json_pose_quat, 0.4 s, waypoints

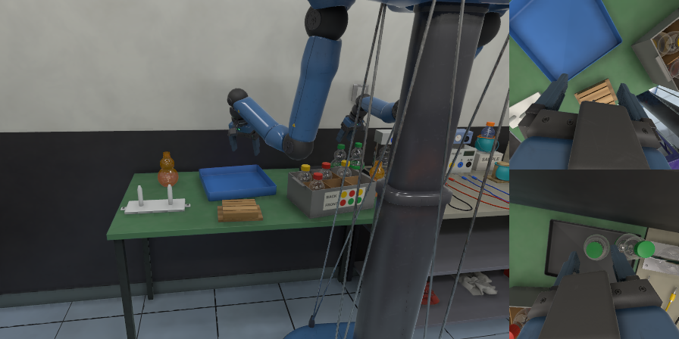R 723 -127 201, 40 18 -90, 41 -91 0, 60. L 426 398 235, 25 -16 -96, -56 -83 0, 94. Base. Camera -874 500 636, 93 -10 -35, -10 -99 3
{"right": {"position": [0.723, -0.127, 0.201], "rotation": [0.047, -0.952, -0.207, -0.222], "gripper": 0.060}, "left": {"position": [0.426, 0.398, 0.235], "rotation": [0.044, 0.946, -0.287, 0.143], "gripper": 0.094}, "base": [0.000, 0.000, 0.000]}

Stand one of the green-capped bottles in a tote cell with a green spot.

{"right": {"position": [0.732, -0.122, 0.154], "rotation": [0.047, -0.952, -0.207, -0.221], "gripper": 0.031}}
